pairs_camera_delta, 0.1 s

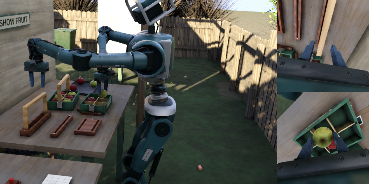R -218 -5 1853, -4 95 31, -49 25 -84, 54. L -520 -38 1567, -5 95 30, -99 -9 10, 46. Base. Camera 685, 5 -95 -31

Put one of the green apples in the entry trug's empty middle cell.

R: position x=-1 y=+1 z=+1 rotation rx=-0.1 ry=+0.0 rz=+0.0 grip=-3 | L: position x=+0 y=+0 z=+0 | base forward=+0 left=+0 turn_left=+0.0
